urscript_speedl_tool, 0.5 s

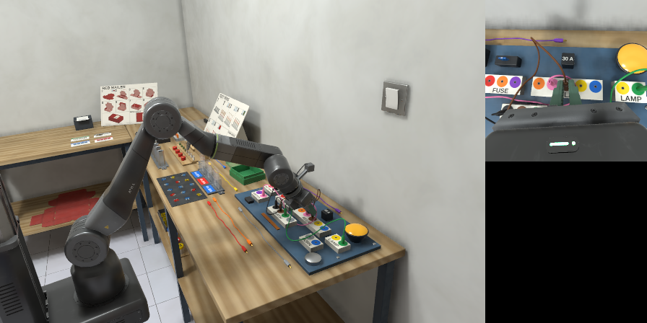R 192 618 1034, 50 81 31, 53 0 -85, 10. Base. Camera 1483, -2 38 92, 100 6 0

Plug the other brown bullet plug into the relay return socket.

speedl(in_tool([-0.024, 0.000, 0.031, 0.00, 0.00, 0.00]), a=5)
rq_move(255)
set_base([0.000, 0.000, 0.000])
